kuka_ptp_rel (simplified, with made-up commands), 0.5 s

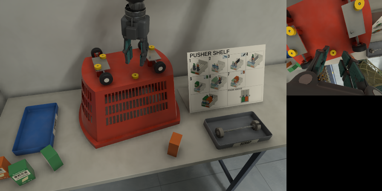R joints 138 38 43 100 -56 -74 -63, 743 -238 364, 1 -1 -100, -97 -25 -1, 40. Torso joints 612. Base. Camera 421 281 746, 36 -64 -68, -87 -50 1

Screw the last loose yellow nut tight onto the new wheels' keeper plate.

PTP_REL {A1 -3.87, A2 0.95, A3 3.40, A4 1.18, A5 -3.02, A6 0.05, A7 -23.80}
